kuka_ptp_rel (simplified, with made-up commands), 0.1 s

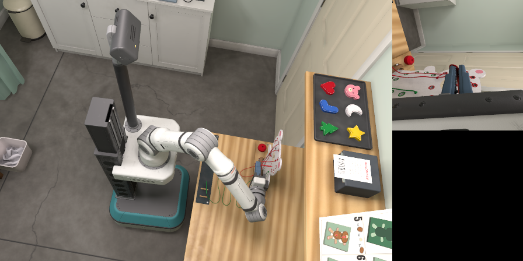R joints 33 34 98 62 104 130, 540 -78 315, 6 98 -17, -2 17 98, 4. Torso joints 474. Base. Camera 239 -630 1615, 1 47 -89, 99 11 7

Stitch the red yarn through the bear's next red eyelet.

PTP_REL {A1 -0.06, A2 -0.04, A3 0.00, A4 0.05, A5 -0.03, A6 0.04}
GRIP(0.0)
